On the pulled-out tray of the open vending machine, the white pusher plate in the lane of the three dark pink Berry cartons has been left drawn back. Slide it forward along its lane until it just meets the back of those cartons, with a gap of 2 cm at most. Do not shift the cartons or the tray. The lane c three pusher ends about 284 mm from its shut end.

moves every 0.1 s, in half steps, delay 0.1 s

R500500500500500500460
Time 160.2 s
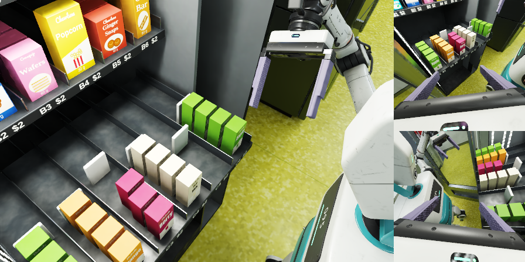C551 R553616358476563426431543559128e620626423 L499629251484562577596491528128e564627166

R487500495500504500460
R467500488502512499460
R442500481503522497500
R417500474503532497460
R405502471505536496460
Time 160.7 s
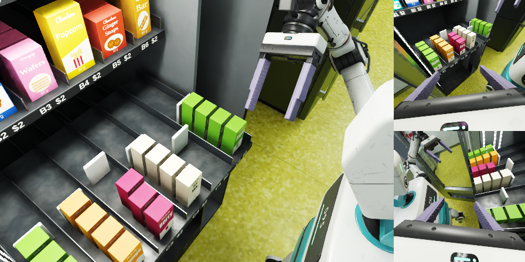C551 R543616355468565430440543567088e617625423 L499629251484562577596491528128e564627166

R401502471505538496460
R401502471503538497460
R400504475503538497460
R401506477506538498460
R401508477506540498460e452452464
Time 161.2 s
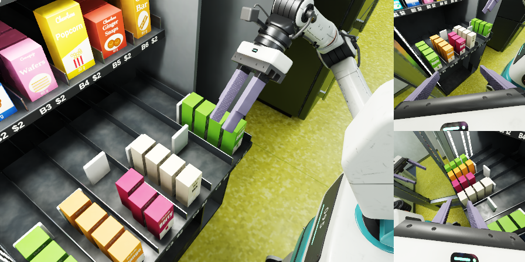C551 R517617348450569447468542585048e602615418 L499629251484562577596491528128e564627166

R402508479504540498460
R403510481503538497460
R402514485503538497460
R401518488506538498478
R403522491506538498500
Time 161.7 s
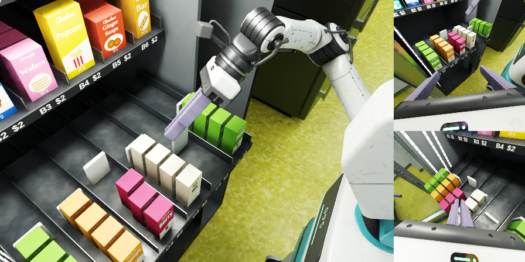C551 R490620342439573470502539592006e587604405 L499629251484562576596491528128e564627166

R404524493505538496500
R411528501503536497500
R423530507504534498500
R439528511504528500500
R456524510502520499500
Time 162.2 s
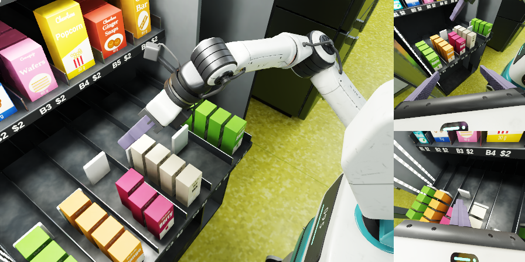C551 R467628342436576494532534588000e571598387 L499629251484562576596491528128e564627166

R473516509500512500500
R489508505
hold
hold
R496502502
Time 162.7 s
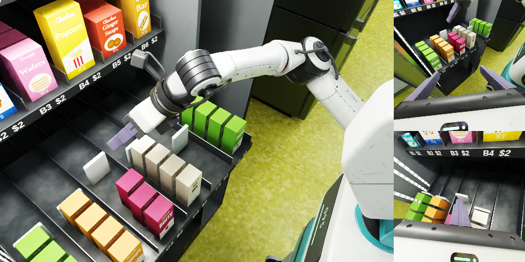C551 R462630343436576499539534586000e567599382 L499629251484562577596491528128e564627166

R482508510
R465518515
R449530517
R437540520
R437546516
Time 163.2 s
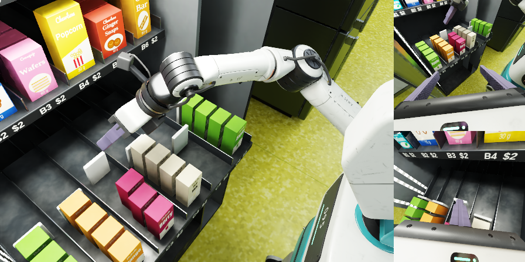C551 R454635346436577499539534586000e563603379 L499629251484562577596491528128e564627166

R446550510
R460546504501498502500
R475538498
R489528494
R502520490500500500500
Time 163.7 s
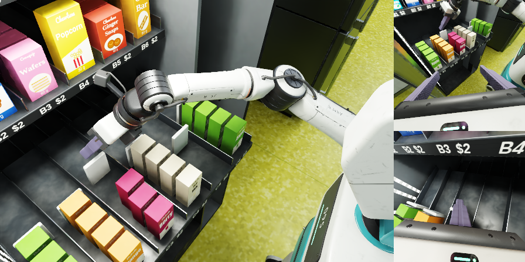C551 R442647348436577498538534586000e555612373 L499629251484562577596491528128e564627166

R514512487498500496500
R523506484495500493500
R535508474493500488500
R543508469491500484500
R546508465489500485500
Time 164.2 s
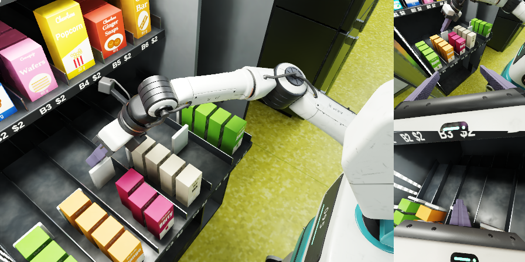C551 R449649342441581495541535584000e556611374 L499629251484562577596491528128e564627166

R544508466489500485500
R541508469490500487500
R534506473493500488500
R527506477493500490500
R521504482494498492500
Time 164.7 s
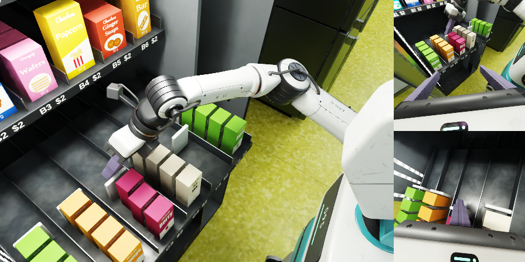C551 R458650336449585489544537581000e557610376 L499629251484562577596491528128e564627166

R516504487
R509504492498500496500
hold
hold
hold
R507486501501500502500
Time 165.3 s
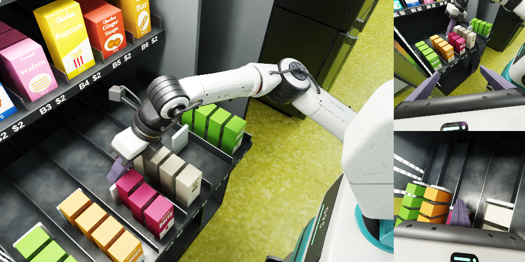C551 R460650334452587487545538581000e558610376 L499629251484562577596491528128e564627166

R514468507504500505500
R525444509506500508500
R535432507507500510540e536454517
R548424501509500511540
R560424494512500512540
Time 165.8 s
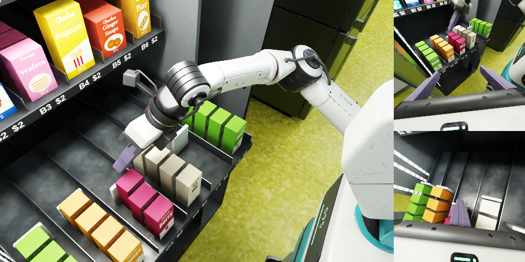C551 R466638335446583491543537582000e563603380 L499629251484562577596491528128e564627166

R568426486512500512540
R567432484510500513540
R557448485508500509540
R540464487505498507540
R520482491503498503540
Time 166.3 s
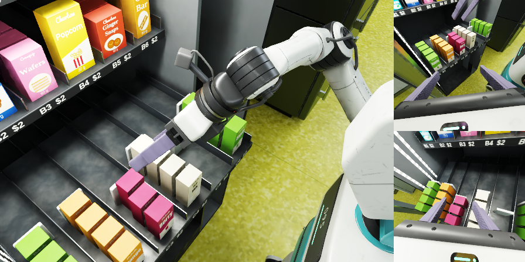C551 R483620331436577499539534586092e576590384 L499629251484562577596491528128e564627166

R506496498500500500526
R500502500
hold
hold
hold
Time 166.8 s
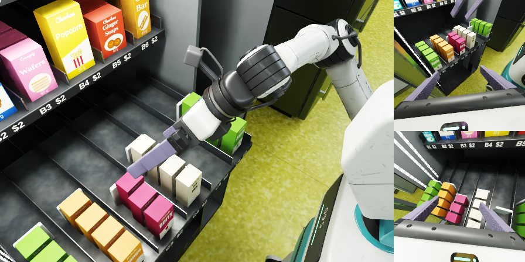C551 R485619331436577498538534586128e578589384 L499629251484562577596491528128e564627166

hold
hold
hold
hold
hold
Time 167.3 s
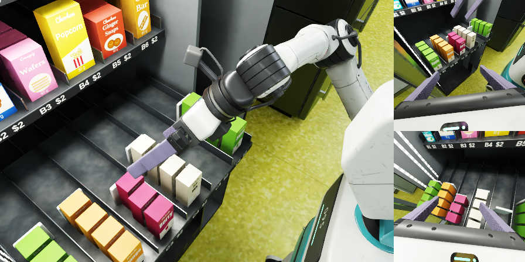C551 R485619331436577498538534586128e578589384 L499629251484562577596491528128e564627166

done
